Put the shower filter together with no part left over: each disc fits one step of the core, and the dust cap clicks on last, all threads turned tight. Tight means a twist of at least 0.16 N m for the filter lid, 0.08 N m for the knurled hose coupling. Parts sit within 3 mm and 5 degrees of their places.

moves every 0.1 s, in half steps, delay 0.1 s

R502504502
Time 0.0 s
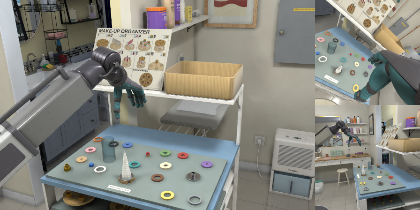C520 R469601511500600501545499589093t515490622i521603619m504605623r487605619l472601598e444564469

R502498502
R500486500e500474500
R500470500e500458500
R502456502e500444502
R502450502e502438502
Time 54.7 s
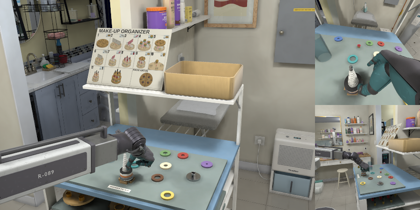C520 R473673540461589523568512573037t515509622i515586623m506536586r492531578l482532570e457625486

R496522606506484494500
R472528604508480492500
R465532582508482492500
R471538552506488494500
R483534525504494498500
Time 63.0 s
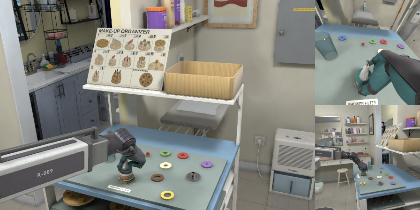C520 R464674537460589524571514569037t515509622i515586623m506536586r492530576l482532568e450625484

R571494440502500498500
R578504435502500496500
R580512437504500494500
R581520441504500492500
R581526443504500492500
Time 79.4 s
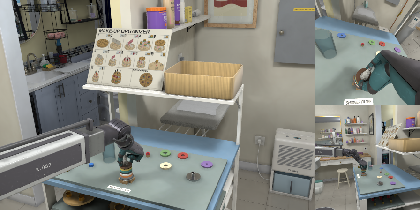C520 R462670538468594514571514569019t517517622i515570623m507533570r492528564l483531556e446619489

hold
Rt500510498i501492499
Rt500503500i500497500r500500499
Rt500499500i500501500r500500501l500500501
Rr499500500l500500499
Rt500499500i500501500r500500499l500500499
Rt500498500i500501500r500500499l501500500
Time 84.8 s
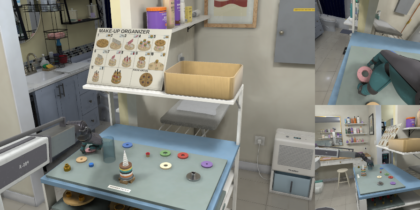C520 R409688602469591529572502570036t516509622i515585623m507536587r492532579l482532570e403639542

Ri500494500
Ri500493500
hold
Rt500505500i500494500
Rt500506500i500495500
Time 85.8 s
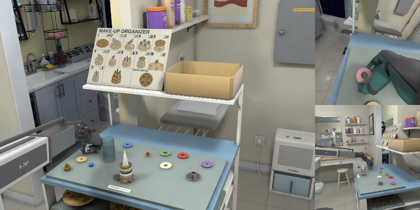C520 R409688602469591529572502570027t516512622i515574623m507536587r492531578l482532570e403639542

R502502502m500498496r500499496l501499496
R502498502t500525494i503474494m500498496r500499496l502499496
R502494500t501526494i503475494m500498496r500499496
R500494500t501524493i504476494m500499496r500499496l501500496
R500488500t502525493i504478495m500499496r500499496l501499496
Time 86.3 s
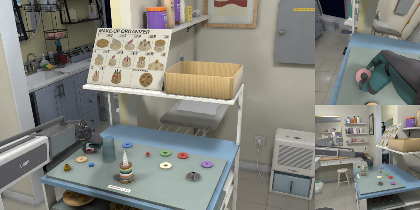C520 R409687602469591529572502570019t516517622i515569623m507533580r492530572l484531564e403638542

R502482500t502519496i502486498m500499496r500499496
R502464500t501512498i500492499m500499496r500499496l500500497
R504440498m500499496r500499496
R508416494500500502500t501511498m500500497r500500496
R515406483m500500497l500501499
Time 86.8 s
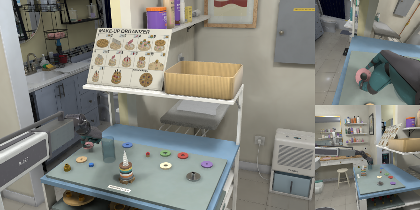C520 R409678602469591529572502570018t516517622i516570623m507531574r492528567l483530558e403630541

R530410464498500504500
R545422447t502514497i501488498m500501498r499500497
R558444432498500504500t502516496i501485497r499501498
R564466422496500504500t502519495i502483496m500501499
R569480418496500504500t501522494i502481495
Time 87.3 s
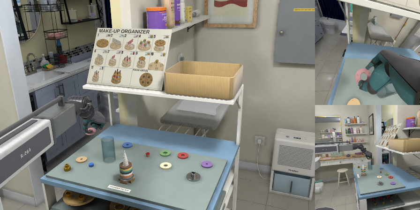C520 R418655591467590528572504569018t516517622i516570623m507532570r492528564l483531556e411611531

R571486418498500504500t502525493i503479495
R571488416498500504500t502526493i503478495
R571488416496500504500
R571488416
R571488416496500504500
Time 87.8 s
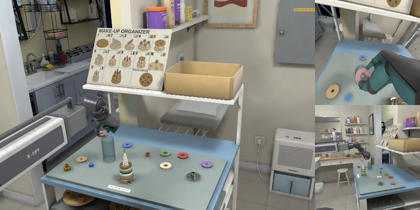C520 R437650569464589526572509569018t516517622i516569623m507533570r492529564l483531556e427606511

R571488416
R571488418496500504500
R569492418
R566496424496500502500
R547514445498500502500
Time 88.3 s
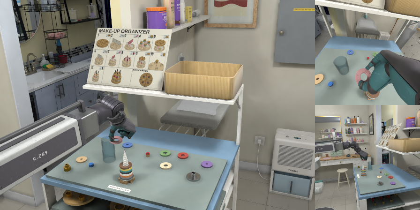C520 R456646546461589525571512569018t516517622i516569623m507533570r492529564l483531556e443603492

R528528468498500502500
R513524487
Rt503522494i502482496r500500498
Rt502515497i501490498
Rt501512497i500493498
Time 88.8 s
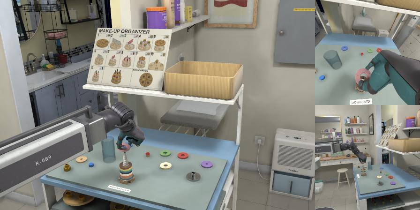C520 R463649537460588524571514569018t516517622i516569623m507533570r492529564l483531556e449605485

hold
Ri501491499
R500504502t501510498
Rt501513497i502487498
Rt501510498i501489498
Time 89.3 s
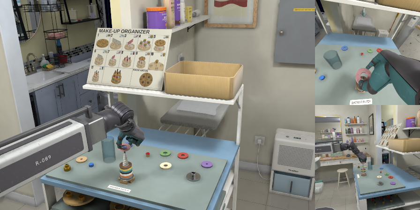C520 R463649538460589523571514569019t517518622i515571623m507533570r492529564l483531556e449605485

R502504502
Ri501491499
hold
R502514500
R502532500
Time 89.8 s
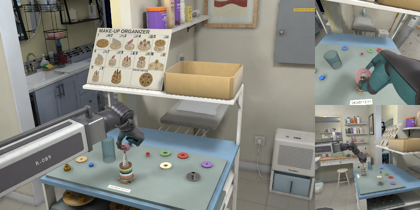C520 R463649538460589523571514569019t517517622i515570623m507533570r492529564l483531556e449605485

R504546500
R504552500
R502550502
R502548502
R502542500
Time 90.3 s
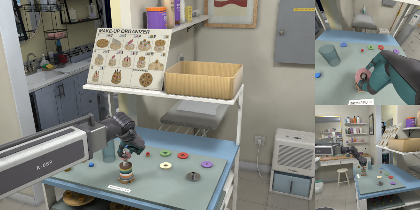C520 R463660538460588524571514569019t517517622i515570623m507533570r492529564l483531556e449614485

R502530500
R500524500
R500520502
R502516502
hold
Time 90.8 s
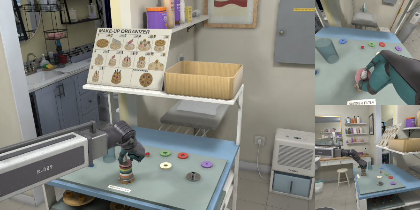C520 R463668538460589523571514569019t517517622i515570623m507533570r492529564l483531556e449620485

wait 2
Rt500508499i501493499r500500499
Rt500503500i500498500
Rt500499500i500501500r499500500l499500500
Rr499500500l500500499
Rt500499500i500501500r500500499l501500500
Rt500498500i500501500r501500500l501500500
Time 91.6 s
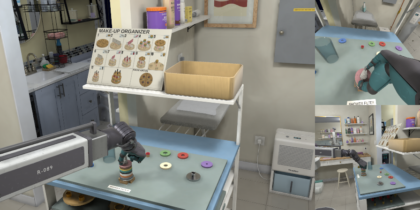C520 R463668538460589523571514569021t517516622i516572623m507533570r492529564l483531556e449620485

Rt500496500i500503500
Rt500494500i500508500m500500504r500500503l500500502
Rt499492500i500512500m500500507l500500508
Rt498494500i499511499m499502511r499501509l500500510
R504502500t498497500l500499508
R524492499t499500500m500503509l500501507
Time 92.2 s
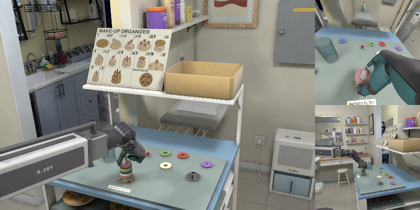C520 R463668538460589523571514569036t516507622i515584623m506533579r492529571l482531564e449620485

R546486503502500498500t499502500i500501500m500501503r500501503l500502505
R564494532502500496500m500501503r500501503l500502504
R570508566502500496500t500501500m500501503
R567520588504500496500r500501501
R562526593504502494500l500500501
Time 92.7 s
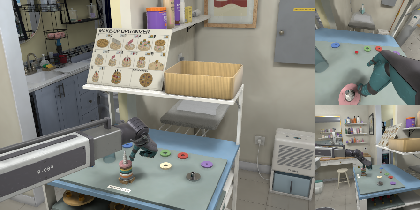C520 R477667547462589524571512569037t515509622i515586623m506536586r492531577l482532569e460620492

R560528593504502494500l500500501
R560528593504502494500
R558528595504502494500
R556528595504502494500
R555532591504502494500
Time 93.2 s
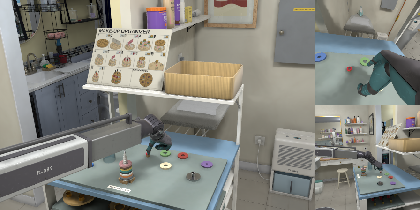C520 R493674572466590527572506569037t515509622i515586623m507536587r492532578l482532570e475626515

R553534583504502496500
R540536564504502496500
R524534541
R511522517
hold
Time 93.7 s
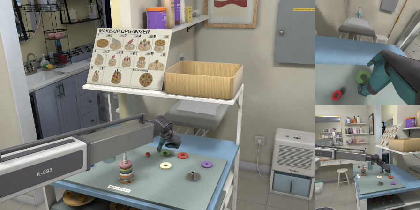C520 R503682589469591529573503568037t515509622i515586623m507536587r492532578l482532570e485634533

hold
R500502500
R500506500
R498514500
R494524498
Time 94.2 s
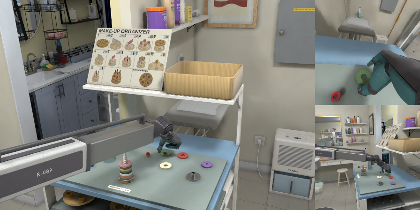C520 R503683589470591529573502568037t515509622i515586623m507536587r492532578l482532570e485635533

R496530498
R498528498
R500516500
R502506500
hold
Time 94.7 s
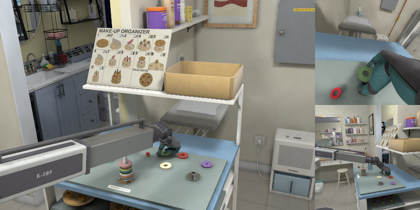C520 R502688589470591529573503568037t516509622i515586623m507536587r492532578l482532570e484640533

hold
Rt499501500i500498500
Rt499504500i500494500
Ri500496500
Ri500494500
Ri500492500
Rt499503500
Rt500504500i500494500
Rt500504500i500494500
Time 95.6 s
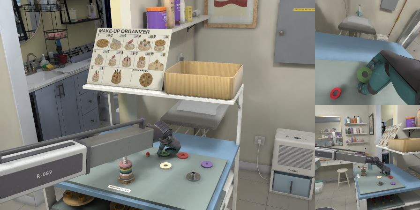C520 R502688589470591530573502568030t516511622i515578623m507536587r492532578l482532570e484640533

Rt500505500
Rt499503500i500499500
Rt500509498i501492499m500500498r500499499l501500499
Rt501518496i502483497m500498496r500499496l501499497
Rt501525494i503475495m500498496l502499496
R500502500m500498496r500499496l502499496
